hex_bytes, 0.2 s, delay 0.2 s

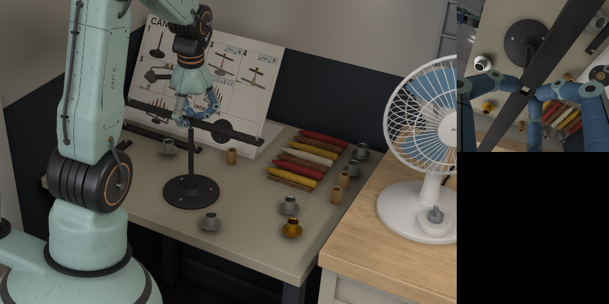R -63 839 1402, 1 100 2, 48 -3 88, 18, tips 0 -26 132, 7 9 130, -10 9 130. Base. Camera 1039, 1 55 83, 100 -2 0

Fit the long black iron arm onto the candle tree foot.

801803826800800800FB280080080080A80A80F800800800800800800
